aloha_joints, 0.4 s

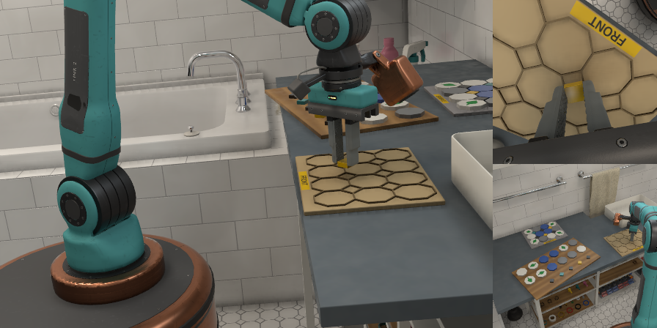R joints 51 6 109 0 64 -78, 459 -487 45, 0 0 -100, -46 89 0, 20. Camera 16 -1504 415, 24 92 -32, 95 -29 -9
[0.887, 0.112, 1.904, 0.004, 1.122, -1.363, 0.19]

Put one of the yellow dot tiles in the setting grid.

[0.889, 0.116, 1.908, 0.004, 1.114, -1.365, 0.00]
